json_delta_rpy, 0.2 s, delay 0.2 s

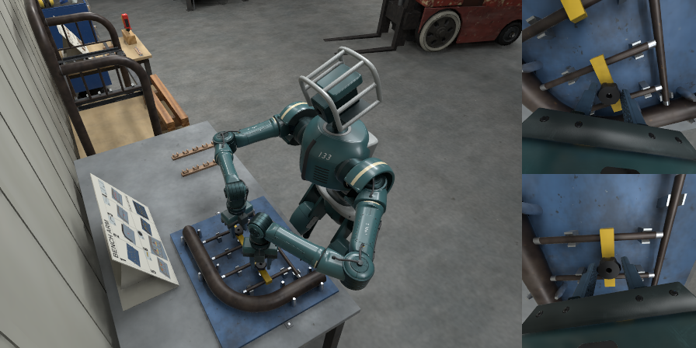R 446 11 73, 0 0 -100, -98 -19 0, 44. L 446 181 74, 0 0 -100, -83 56 0, 43. Base. Camera 766 785 1100, -35 -66 -67, -87 49 -1

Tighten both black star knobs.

{"right": {"rotation": {"roll": -0.2, "pitch": 0.0, "yaw": 20.8}, "grip": 0.44}, "left": {"position": {"x": -0.1, "y": 0.3, "z": 0.4}, "rotation": {"roll": -0.2, "pitch": -0.1, "yaw": 21.0}, "grip": 0.44}}
